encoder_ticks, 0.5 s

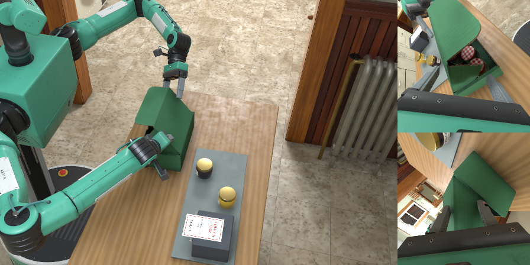R joints 98 50 -97 112 -57 42 -91, 551 -67 124, 7 78 -62, -63 -45 -64, 57. L joints 96 64 -90 117 126 -52 -96, 520 157 143, 7 -77 -63, -63 45 -63, 100. Torso joints 491. Base. Camera 853 -996 1172, -14 69 -71, 97 22 3
3167,2621,947,3325,1395,2523,1013,57,3135,2774,1029,3375,3480,1461,956,100,491,0,0,2048

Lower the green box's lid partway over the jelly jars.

3201,2652,975,3324,1416,2604,990,47,3135,2795,1011,3415,3469,1483,962,100,492,0,0,2048
